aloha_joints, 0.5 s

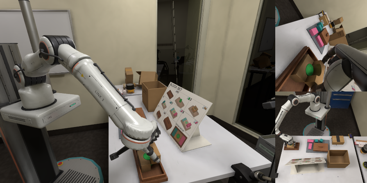R joints 15 64 66 -105 -90 39, 721 13 823, 35 30 -89, -51 86 9, 57, tips 21 13 177, 22 118 178, 9 64 89, -14 61 79, -31 60 72. Torso joints 578. Camera 836 -483 1295, -32 89 -34, 94 33 -4
[0.254, 1.120, 1.147, -1.834, -1.563, 0.679, 0.42, 0.021, 0.013, 0.177, 0.022, 0.118, 0.178, 0.009, 0.064, 0.089, -0.014, 0.061, 0.079, -0.031, 0.060, 0.072, 0.578]

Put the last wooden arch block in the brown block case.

[0.258, 1.138, 1.145, -1.837, -1.554, 0.662, 0.31, 0.022, 0.033, 0.175, 0.022, 0.099, 0.176, 0.009, 0.064, 0.089, -0.014, 0.061, 0.079, -0.031, 0.059, 0.072, 0.578]
